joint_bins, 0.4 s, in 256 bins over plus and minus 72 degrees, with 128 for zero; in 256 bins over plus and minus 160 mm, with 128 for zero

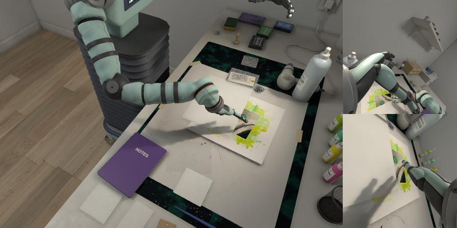R joints 40 34 -27 79 63 -72 5, 586 -217 43, 5 -17 -98, 78 63 -7, 23, tips 47 88 62, 23 118 85, 3 129 86. L joints 53 38 -21 88 114 -52 58, 585 55 375, -21 -97 -15, -98 21 1, 81, tips 13 31 89, 18 -110 90, 3 -111 91. Torso joints 253. Camera 689 -777 776, -32 55 -78, 87 49 -1

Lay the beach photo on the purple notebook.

128 127 128 127 128 128 129 74 128 128 128 128 128 128 128 128 128 128 128 128 128 128 128 128 255 128 128 128 128 128 128 128 128 128 128
